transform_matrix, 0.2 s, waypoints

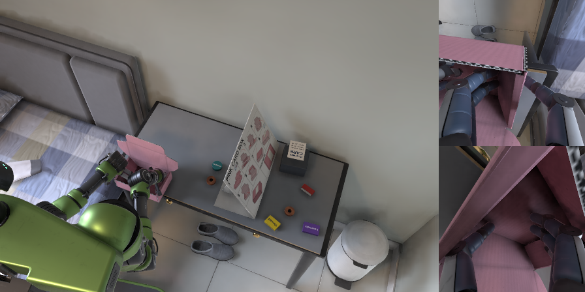R 578 -69 31, 26 29 -92, -64 77 6, 59, tips 0 -38 146, 12 38 147, -12 38 147. L 578 68 35, 19 -16 -97, 19 97 -12, 39, tips 0 27 144, 12 -31 146, -12 -28 146. Base. Camera -199 -528 1633, 54 10 -84, 20 -98 1
right matrix: -0.722 -0.640 0.264 0.578 -0.575 0.766 0.287 -0.069 -0.386 0.055 -0.921 0.031; gripper: 0.059; thumb: 0.000 -0.038 0.146; index: 0.012 0.038 0.147; middle: -0.012 0.038 0.147
left matrix: -0.964 0.188 0.191 0.578 0.159 0.975 -0.156 0.068 -0.215 -0.120 -0.969 0.035; gripper: 0.039; thumb: 0.000 0.027 0.144; index: 0.012 -0.031 0.146; middle: -0.012 -0.028 0.146
base: 0.000 0.000 0.000

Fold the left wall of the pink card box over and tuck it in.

right matrix: -0.726 -0.640 0.249 0.574 -0.576 0.765 0.288 -0.069 -0.375 0.066 -0.925 0.019; gripper: 0.070; thumb: 0.000 -0.044 0.147; index: 0.012 0.047 0.148
left matrix: -0.965 0.190 0.182 0.579 0.166 0.976 -0.139 0.070 -0.204 -0.104 -0.974 0.034; gripper: 0.030; thumb: 0.000 0.023 0.144; index: 0.012 -0.025 0.146; middle: -0.012 -0.023 0.145
base: 0.000 0.000 -0.001
